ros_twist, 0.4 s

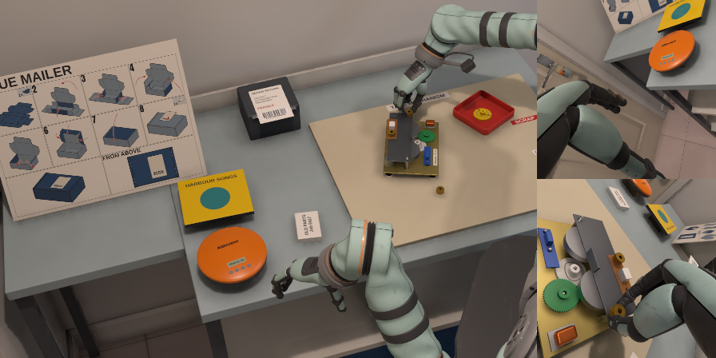R 408 -515 67, -1 0 -100, 66 75 -1, 3, tips 12 28 104, 14 51 105, 6 37 59. L 391 102 193, 0 0 -100, -100 0 0, 81, tips 13 10 103, 18 -89 104, 3 -89 105. Base. Camera 84 775 1222, 33 -62 -71, -92 -39 -8

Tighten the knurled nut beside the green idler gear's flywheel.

right_twist: {linear: {x: -0.002, y: 0.000, z: -0.001}, angular: {x: -0.03, y: 0.00, z: -1.64}}
right_gripper: {position: 0.000}
right_thumb: {thumb_x: 0.000, thumb_y: 0.000, thumb_z: 0.000}
right_index: {index_x: 0.000, index_y: 0.000, index_z: 0.000}
right_middle: {middle_x: 0.000, middle_y: 0.000, middle_z: -0.004}
left_twist: {linear: {x: 0.000, y: 0.000, z: 0.000}, angular: {x: 0.00, y: 0.00, z: 0.00}}
left_gripper: {position: 0.081}
left_thumb: {thumb_x: 0.000, thumb_y: 0.000, thumb_z: 0.000}
left_index: {index_x: 0.000, index_y: 0.000, index_z: 0.000}
left_middle: {middle_x: 0.000, middle_y: 0.000, middle_z: 0.000}
cmd_vel: {linear: {x: 0.000, y: 0.000}, angular: {z: 0.002}}
